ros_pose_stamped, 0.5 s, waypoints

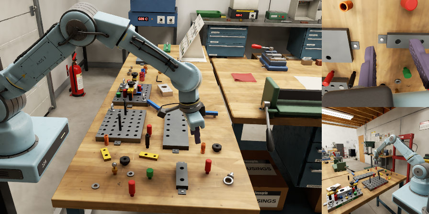R 693 -23 113, 17 3 -98, 22 -98 1, 43. Base. Camera 617 -812 600, -4 89 -45, 100 5 2
pose: {position: {x: 0.6931, y: -0.0228, z: 0.1125}, orientation: {x: -0.990, y: -0.108, z: -0.089, w: 0.005}}
gripper: {position: 0.0429}
base: {forward: 0.0000, left: 0.0000, turn_left: 0.000}

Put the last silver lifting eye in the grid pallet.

pose: {position: {x: 0.7791, y: -0.1030, z: 0.0564}, orientation: {x: -0.907, y: -0.404, z: -0.112, w: 0.045}}
base: {forward: 0.0000, left: -0.0001, turn_left: 0.000}
